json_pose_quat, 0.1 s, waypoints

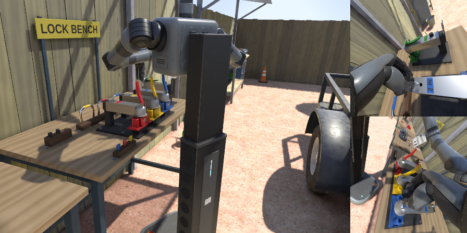R 391 -262 1158, 1 0 -100, -4 100 0, 14, tips 17 31 123, 25 62 124, 6 62 125, -14 62 121. L 615 -149 1107, 0 0 -100, -84 55 0, 13, tips 17 -32 122, 25 -61 124, 6 -60 124, -13 -56 121. Base. Camera -841 855 1437, 70 -64 -33, -67 -75 3
{"right": {"position": [0.391, -0.262, 1.158], "rotation": [0.003, -0.018, 1.000, 0.002], "gripper": 0.014, "thumb": [0.017, 0.031, 0.123], "index": [0.025, 0.062, 0.124], "middle": [0.006, 0.062, 0.125], "ring": [-0.014, 0.062, 0.121]}, "left": {"position": [0.615, -0.149, 1.107], "rotation": [0.000, -0.475, 0.880, 0.002], "gripper": 0.013, "thumb": [0.017, -0.032, 0.122], "index": [0.025, -0.061, 0.124], "middle": [0.006, -0.060, 0.124], "ring": [-0.013, -0.056, 0.121]}, "base": [0.000, 0.000, 0.000]}

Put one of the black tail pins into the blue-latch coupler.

{"right": {"position": [0.391, -0.261, 1.160], "index": [0.024, 0.062, 0.124], "middle": [0.006, 0.062, 0.124], "ring": [-0.014, 0.063, 0.121]}, "left": {"position": [0.616, -0.150, 1.101], "rotation": [0.000, -0.475, 0.880, 0.001], "gripper": 0.000, "thumb": [0.021, -0.058, 0.112], "index": [0.024, -0.043, 0.117], "middle": [0.006, -0.052, 0.120], "ring": [-0.014, -0.057, 0.121]}}
